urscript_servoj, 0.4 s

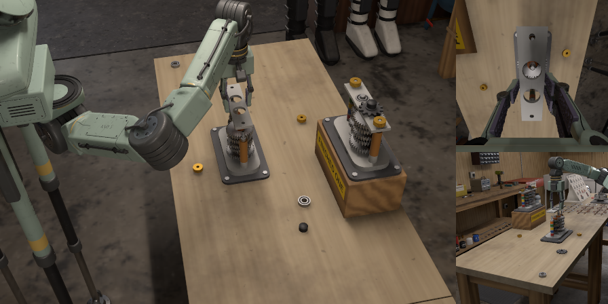R joints 54 108 -69 105 113 -105 -32, 666 17 185, 1 0 -100, -100 2 -1, 45. Torso joints 605. Base. Camera 459 -1108 1054, 11 73 -68, 98 -19 -4
servoj([0.9472, 1.8784, -1.1969, 1.8338, 1.9746, -1.8253, -0.5548])
rq_move(159)
set_torso([0.605])
set_base([0.000, 0.000, 0.0000])

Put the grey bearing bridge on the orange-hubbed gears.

servoj([0.9487, 1.8700, -1.2024, 1.8454, 1.9682, -1.8193, -0.5476])
rq_move(182)
